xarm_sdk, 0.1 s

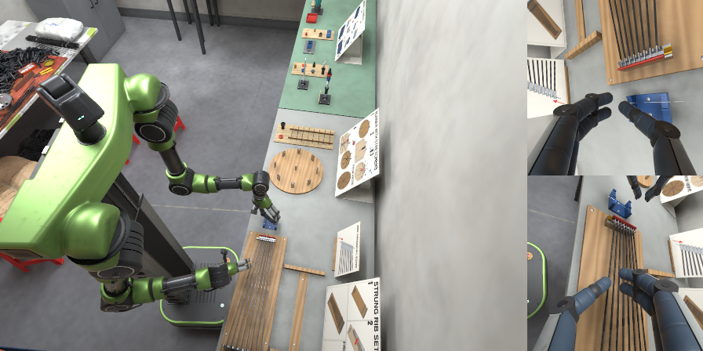R 338 -72 887, 56 45 -69, 79 -5 61, 10, tips 0 -14 145, 12 13 146, -12 13 147. L 462 136 886, 46 -46 -76, -71 33 -63, 8, tips 0 13 145, 12 -12 146, -12 -12 146. Base. Camera 474 -470 2178, -4 55 -83, 100 2 -3
right.set_servo_cartesian([338.0, -72.2, 887.1, 138.7, -22.8, 105.1])
right.set_gripper_position(66)
right.move_thumb(0.0, -14.0, 145.1)
right.move_index(11.5, 12.9, 146.2)
right.move_middle(-11.5, 12.8, 146.6)
left.set_servo_cartesian([462.0, 135.5, 886.4, -140.6, -10.0, -123.4])
left.set_gripper_position(54)
left.move_thumb(0.0, 13.3, 145.3)
left.move_index(11.5, -11.8, 146.3)
left.move_middle(-11.5, -11.8, 146.3)
base.move(0.0, 0.0, 0.0)

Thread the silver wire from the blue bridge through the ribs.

right.set_servo_cartesian([337.8, -52.8, 888.8, 130.8, -27.6, 116.4])
right.set_gripper_position(68)
right.move_thumb(0.0, -13.7, 145.9)
right.move_index(11.5, 13.4, 146.1)
right.move_middle(-11.5, 13.1, 146.5)
left.set_servo_cartesian([459.6, 144.3, 882.0, -138.7, -8.9, -135.7])
left.set_gripper_position(59)
left.move_thumb(0.0, 14.0, 145.8)
left.move_index(11.5, -12.1, 146.4)
left.move_middle(-11.5, -12.1, 146.4)
base.move(0.0, -0.1, 0.0)
